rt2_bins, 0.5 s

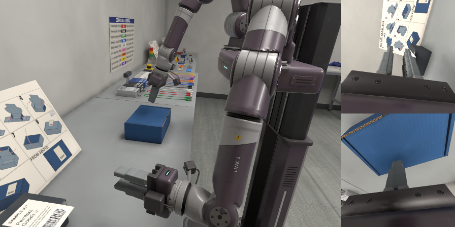R 421 -122 151, 27 -9 -96, 32 95 1, 0. L 433 462 150, 94 -35 0, 0 0 -100, 24. Base. Camera 338 893 478, -1 -93 -36, -100 -2 6

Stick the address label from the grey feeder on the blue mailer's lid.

0 128 128 128 128 128 128 255 128 128 128 128 128 128 190 141 208 106
